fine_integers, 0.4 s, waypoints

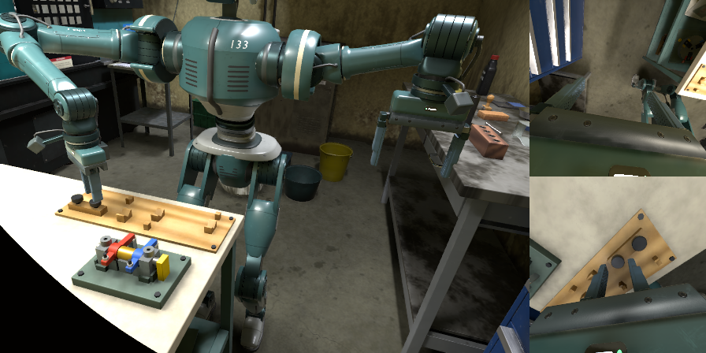R 395 -194 66, 0 0 -100, -51 -86 -1, 36. L 357 468 252, 0 0 -100, 0 -100 0, 110. Base. Camera 936 335 488, -86 -19 -47, -26 96 7
39468,-19449,6628,-30260,8275,-48,3629,35663,46789,25167,-31415,2,-6,11000,0,0,0

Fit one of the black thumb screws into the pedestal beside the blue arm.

39509,-19421,4739,-30351,8324,22,3629,35663,46794,25160,-31413,2,-3,11000,1,10,2
